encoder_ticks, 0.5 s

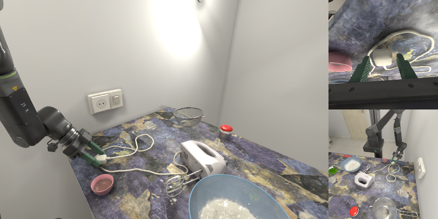R joints -76 58 107 -55 45 160, 319 335 42, 51 -35 -78, 56 83 0, 53. Torso joints 476. Camera 192 -178 457, 62 67 -40, 74 -68 1
1189,2711,3265,1418,2564,3871,53,476

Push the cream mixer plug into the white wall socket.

1198,2720,3267,1400,2555,3882,13,476
